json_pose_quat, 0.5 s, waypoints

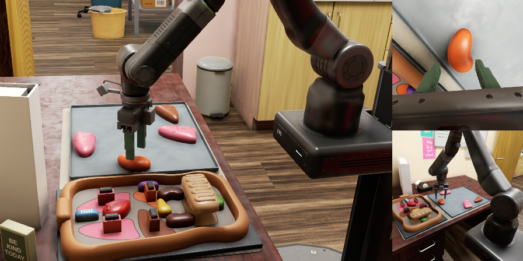R 582 -17 813, -1 1 -100, -52 -85 0, 60. Camera 750 1120 1401, -25 -87 -42, -97 25 5
{"arm": {"position": [0.582, -0.017, 0.813], "rotation": [0.002, -0.962, 0.271, 0.005], "gripper": 0.060}}

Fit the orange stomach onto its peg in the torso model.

{"arm": {"position": [0.587, -0.026, 0.805], "rotation": [0.000, -0.968, 0.249, 0.001]}}
